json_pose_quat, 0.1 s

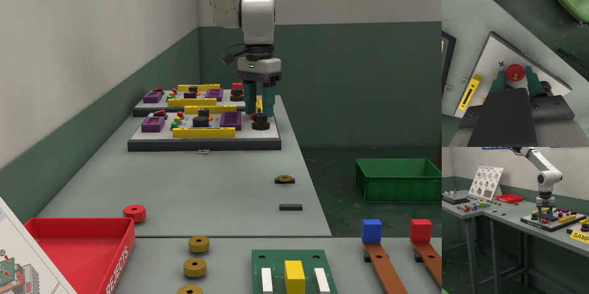R 611 -285 47, 0 0 -100, -65 76 0, 45. Base. Camera 734 823 310, -3 -95 -30, -100 3 -3
{"arm": {"position": [0.611, -0.285, 0.047], "rotation": [0.001, 0.348, -0.937, 0.000], "gripper": 0.045}, "base": [0.000, 0.000, 0.000]}

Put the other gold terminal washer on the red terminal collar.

{"arm": {"position": [0.612, -0.272, 0.070], "rotation": [0.001, 0.340, -0.940, 0.000]}}
